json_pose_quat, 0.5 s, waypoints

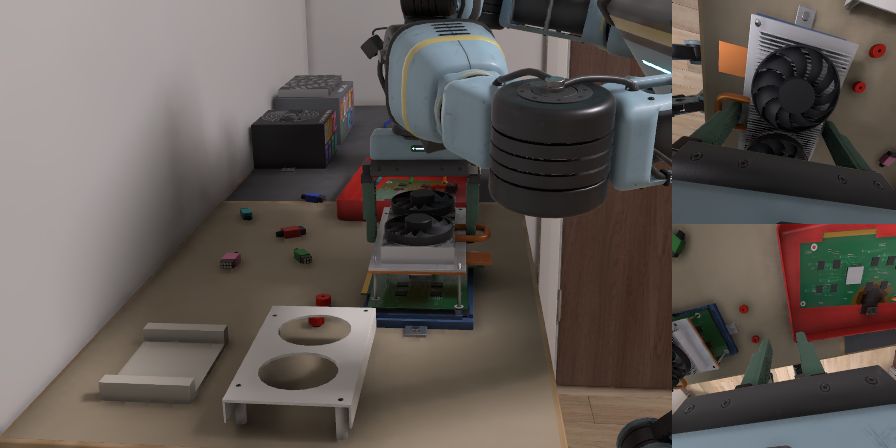R 449 -167 131, 0 0 -100, -12 -99 0, 33. L 477 78 76, 0 0 -100, 99 -11 0, 106. Base. Camera 537 1070 409, 4 -95 -31, -100 -3 -4
{"right": {"position": [0.449, -0.167, 0.131], "rotation": [0.002, 0.998, -0.061, 0.000], "gripper": 0.033}, "left": {"position": [0.477, 0.078, 0.076], "rotation": [0.001, -0.744, -0.668, -0.001], "gripper": 0.106}, "base": [0.000, 0.000, 0.000]}

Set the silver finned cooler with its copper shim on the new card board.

{"right": {"position": [0.448, -0.167, 0.132]}, "left": {"position": [0.477, 0.078, 0.057], "rotation": [0.000, -0.744, -0.669, 0.000], "gripper": 0.094}}
